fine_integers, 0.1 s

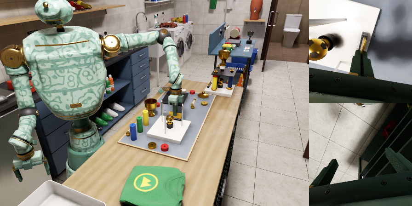R 374 -235 806, 0 0 -100, 0 100 0, 110. L 289 528 933, 9 -5 -99, -73 67 -10, 3. Base. Camera 1295 78 1581, -84 27 -46, 32 95 -3
37374,-23467,80631,-5,-31413,-6,11000,28870,52809,93321,-12352,28138,-1271,281,0,0,0

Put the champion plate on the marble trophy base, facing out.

37400,-23476,80615,-5,-31414,-8,11000,28969,52688,93085,-12412,28306,-593,0,-3,2,1
